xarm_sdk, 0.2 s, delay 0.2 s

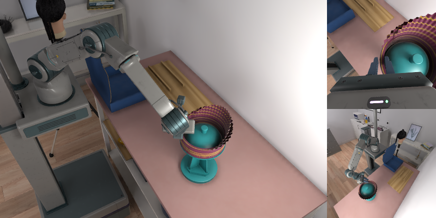R 429 -466 243, 40 43 -81, 80 -60 7, 19. Base. Camera 13 -1092 1097, 34 62 -70, 88 -48 0
arm.set_servo_cartesian([429.5, -466.1, 243.1, 174.7, -35.4, 56.2])
arm.set_gripper_position(145)
base.move(0.0, 0.0, 0.0)

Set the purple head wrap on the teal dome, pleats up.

arm.set_servo_cartesian([417.2, -472.6, 304.2, 174.7, -35.4, 56.3])
arm.set_gripper_position(454)
